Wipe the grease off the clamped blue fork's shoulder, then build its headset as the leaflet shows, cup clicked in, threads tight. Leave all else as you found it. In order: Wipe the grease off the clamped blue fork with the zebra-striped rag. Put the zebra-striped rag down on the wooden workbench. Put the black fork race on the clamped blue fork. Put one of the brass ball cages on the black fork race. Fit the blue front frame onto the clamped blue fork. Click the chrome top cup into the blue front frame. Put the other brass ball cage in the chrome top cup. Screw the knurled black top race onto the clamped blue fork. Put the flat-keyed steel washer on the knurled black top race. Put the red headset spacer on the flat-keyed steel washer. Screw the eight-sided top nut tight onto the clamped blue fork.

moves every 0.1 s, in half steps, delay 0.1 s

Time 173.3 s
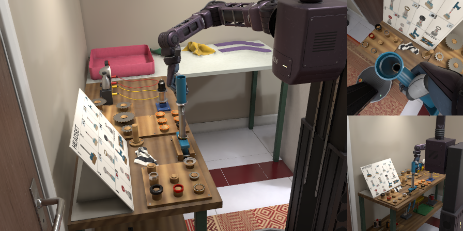C527 R508628552571570490430569481000t513537601i518543604m504536601r490539602l477540591e542568606

R502500499
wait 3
R500502497499500498500
R500506497
R502510496
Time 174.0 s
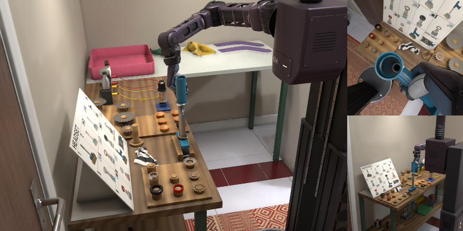C527 R508629552572569489430569481000t513537601i518543604m504536601r490539602l477540591e542569606

R503512498
R502512499t502524487l500497499
R502512499
R500512497
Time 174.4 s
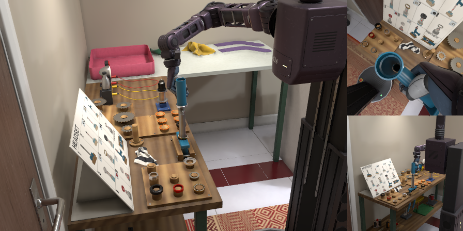C527 R508631552572569489431569481000t513537601i518543604m504536601r490539602l477540591e542569606

R500512497
R502512499
R502512499
R502512499
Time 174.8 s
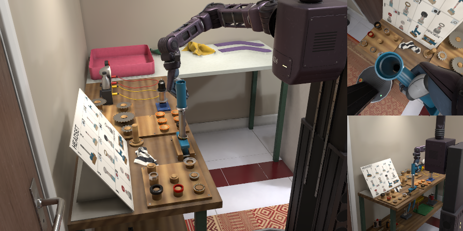C527 R508633552572569489431569481000t513537601i518543604m504536601r490539602l477540591e541570606

R500508497
hold
hold
hold
R502522499
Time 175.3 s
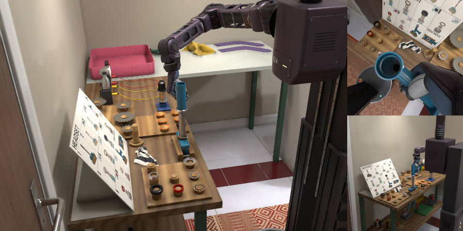C527 R508635552572569489431569481000t513537601i518543604m504536601r490539602l477540591e541571605

R502546499
R503568498
R502572499
R502576499
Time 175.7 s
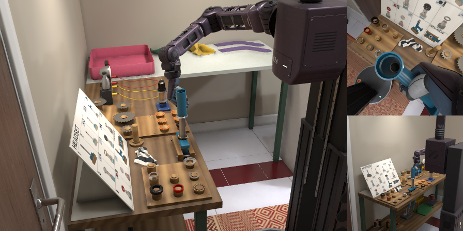C527 R508644552572569489431569481000t513537601i518542604m504536601r490539602l477540591e540573604

R502576499
R502574499500500503500
R502566499
R502554499
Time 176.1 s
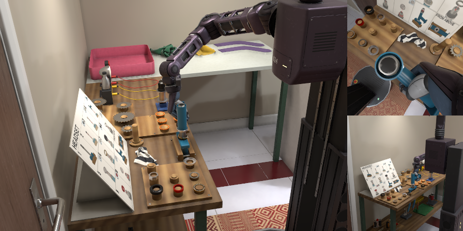C527 R508658552572569489431569480000t513537601i518542604m504536601r490539602l477540591e538580601

R502538499
R502520499
hold
hold
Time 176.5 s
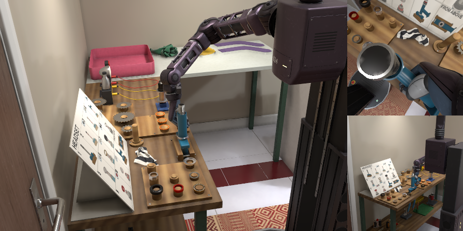C527 R508665552572569489430569480000t513537601i518542604m504536601r490539602l477540591e537584599

hold
R502500499
R500504497
R500506497500498500500
R499506498500494500500
R497506500501490502500
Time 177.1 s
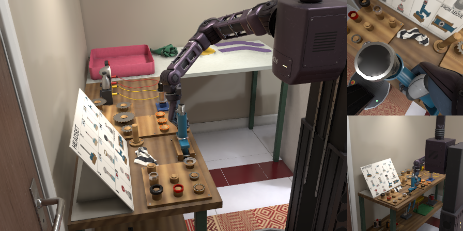C527 R508665552571569489430569480000t513537601i518542604m504536601r490539602l477540591e537584598

R497506500501486502500
R494504499500484500500
R494502499500482500500
R492502499500480500500t504525487i497478487m501498499r500499500
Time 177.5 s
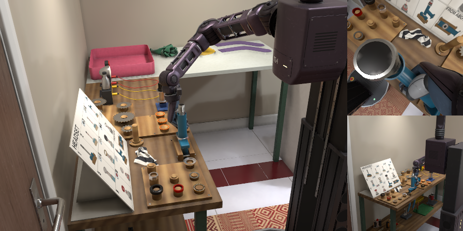C527 R507666552572570494431569476000t513537601i518541604m504536601r490539602l477539590e536585597

R492502499500478500500
R493502498500482500500m500497499
R496502498500486500500
R499502498500490500500
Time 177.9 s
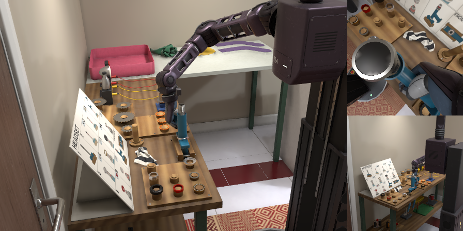C527 R506666553572569504435569467000t514537602i518542604m505536601r490538602l477539590e534585595

Ri497477486
Rt504526486
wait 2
R502504499t502514494i498487494m500499499l499499500
Rt500499500i500499500m500499500l501500500
Rt500498500i500502500m500502500r500502500l499502500
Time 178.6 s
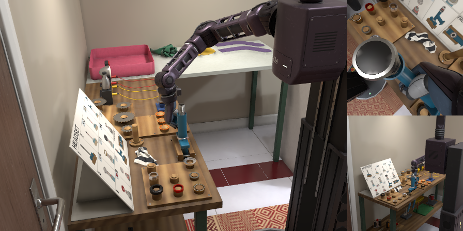C527 R505666553571570508437568463000t513536602i519542604m504535601r490538602l477539590e533586594

Rt499497500i500504499m499505500r500505500l499504500
Rt499489501i501512500m497517503r499518502l498512501
Rt499472502i499522500m497526504r499526500l499526502
Ri499520501m499523504r500521500
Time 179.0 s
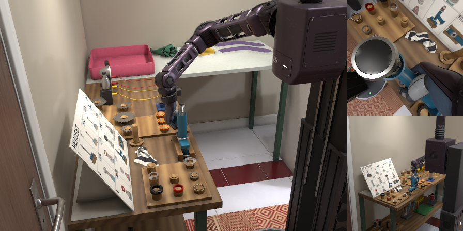C527 R505666553571570508437569463007t513529603i519550604m502545602r489549603l476547591e533586594

Rt500487501m500515502r501510499l501516500
Rm502513501r501506499l501508499
R500502497m502513501l501504499
Rm502514501
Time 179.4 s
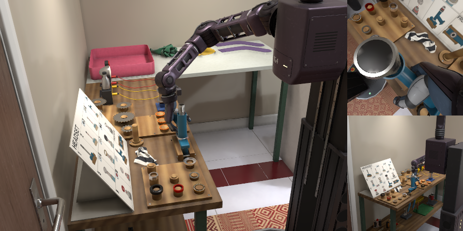C527 R505666553571570508437568463040t513510604i518567605m502559604r490566602l476568592e533586594

Ri500501500m502515502
Rm502515502
R500506497500500497500m501515502
R492496496t500492500i500508500m501524500r500508500l500508499
R478480495m500526499
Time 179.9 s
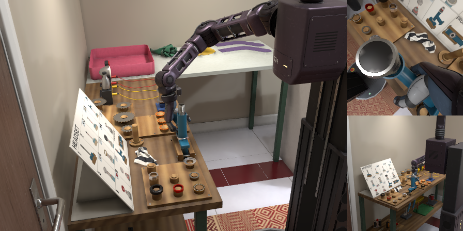C527 R505665553571570508437568463042t513511604i518568605m505564605r490568602l477569591e533585595

R458458492m500525498
R444442491m499518498l500502500
R444436491m499500500
R457446494m499488501
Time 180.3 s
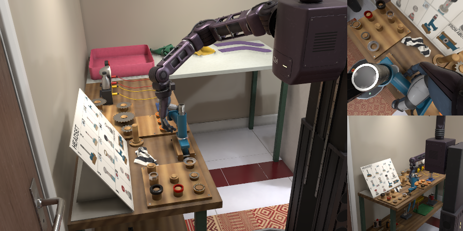C527 R498659552572569508438569463067t513503604i518575605m505590604r490576602l477578591e530584593

R471464495m499486502e485478491
Rm499490501e488480494
hold
R502500499m500498500
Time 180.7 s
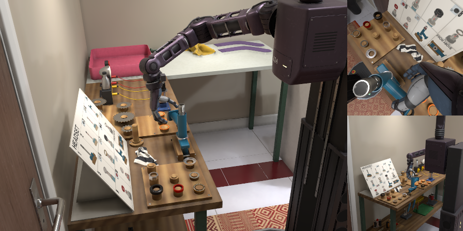C527 R492651551572569508438569463062t513502604i518575605m504579605r490576602l477578591e527580590

hold
hold
hold
R499484483501500507500t500502500i500499500m500499500r500499500l500499500
R493466465498500514500
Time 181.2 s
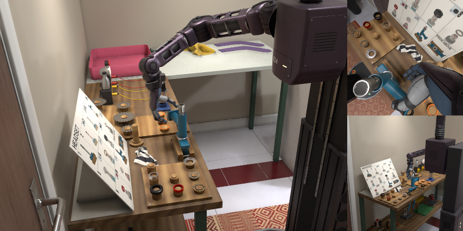C527 R492650551572569508438569463060t513502604i518575605m503576605r490576602l477578591e527579590

R488444443497498522500t500501500
R486434432497498528500l500499500
R492440422496498534500l501498501
R502456419496500537500
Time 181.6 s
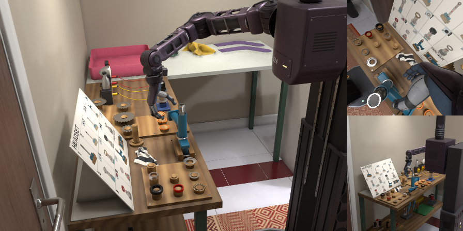C527 R490643544564576508431562462058t513504604i518574605m503575605r490575602l477576591e526576591

R519494421496500537500l500499500
R534528427494498538500l500501500
R549560436496498537500
R557576439496498537500
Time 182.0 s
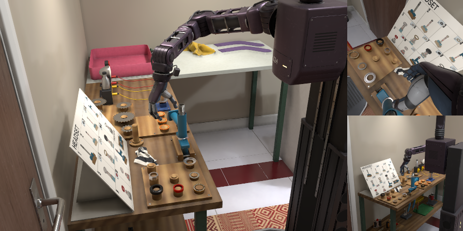C527 R490638530545589506419543460058t513504604i518574605m503575605r490575602l478574592e526576591

R559584443495500535500
R558584444495498535500
R556582445493498533500
R551576452497498531500
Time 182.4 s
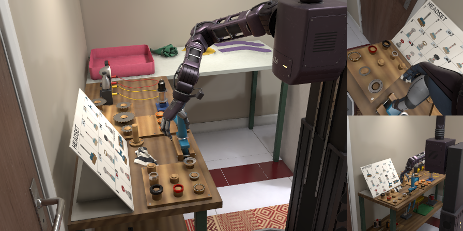C527 R501654517520598503411519458058t513504604i518574605m503575605r490575602l477576591e529587589

R542562459497500525500
R530544471498500520500
R515526483
R507512492499500506500
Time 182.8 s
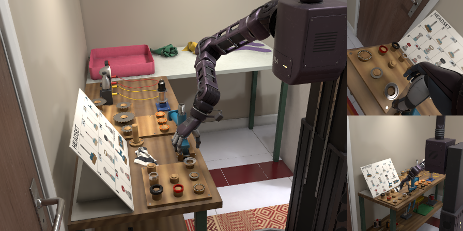C527 R508665510504600501410504457058t513504604i518574605m503575605r490575602l477576591e533601584

hold
hold
hold
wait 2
R498502501e493490501
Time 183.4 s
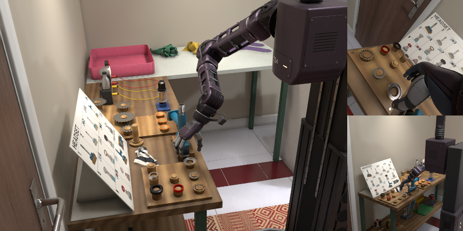C527 R509667508501600500410500457058t513504604i518574605m503575605r490575602l477576591e533602583

Re494492499
hold
hold
R500522497
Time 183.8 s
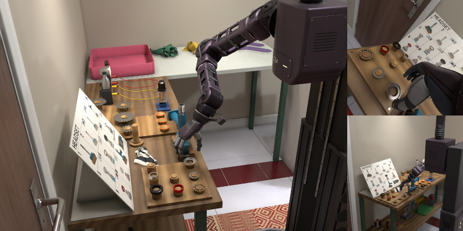C527 R509667509500600500410500457058t513504604i518574605m503575605r490575602l477576591e533601583

R502542496
R502554496
R502550496
R500532497
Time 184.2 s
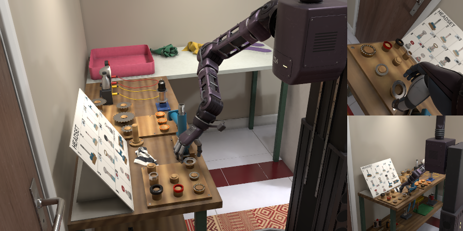C527 R509675508501600500410501457058t513504604i518574605m503575605r490575602l477576591e534604581

hold
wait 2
Rt500506500i500494500m500495500r500495500l500495500
Rl500495500
Rt500506500i500494500m500495500r500495500l499496500
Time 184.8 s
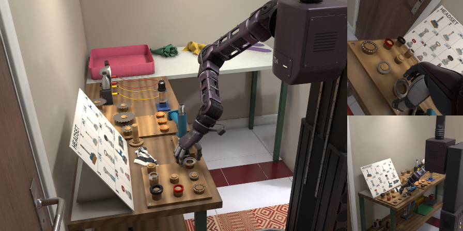C527 R509677508501600500410500457058t513504604i518574605m503575605r490575602l477576591e535606580

Rt500505500i500495500m500495500r500495500l499500499
Rt500505500i500495500m500495500r500495500l499502498
Rt500504500i500495500m500495500r500495500l499504498
Rt500499500i500498500m500495500r500495500l499507498
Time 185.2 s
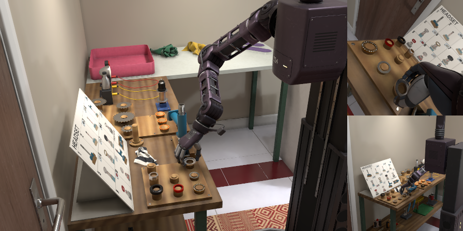C527 R509677508501600500410500457042t513512604i518566605m503567605r490567602l477569593e535606580

Rt500499500i499500500m500499500r500495500l500505499
Rt500508500i500497500r500496500l501500500
Rt501516498i500494499m500498499l500499500
Rt501520497i500491499m500496499l500499500
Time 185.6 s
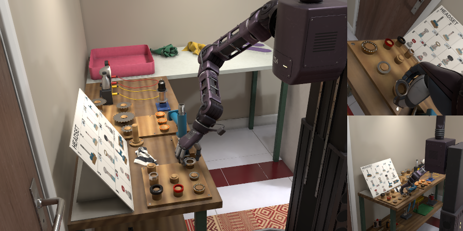C527 R509677508500600500410500457041t513511604i518564605m503565605r490561602l477574592e535606580

Rt501517497m500495499l500499500
Rt501517496i499488498m500492498r500498500
hold
Rl500499500
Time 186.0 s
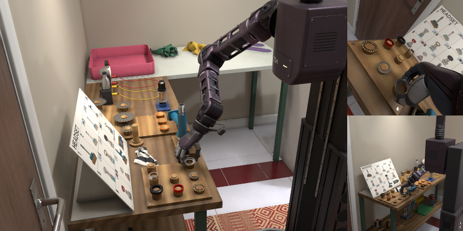C527 R509677508500600500410500457038t513515604i518564605m503566605r490560602l477572592e535606580

hold
hold
R502480499
R500458500
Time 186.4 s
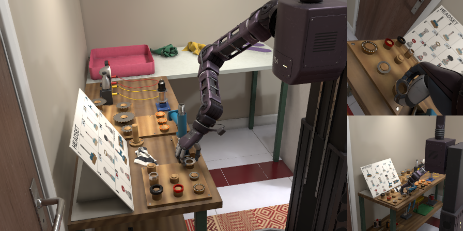C527 R509677508501600500410501457037t513514604i518564605m503565605r490559602l477571592e535606580

R499432508e486458524
R498416520
R497400528500498500500
R496394537
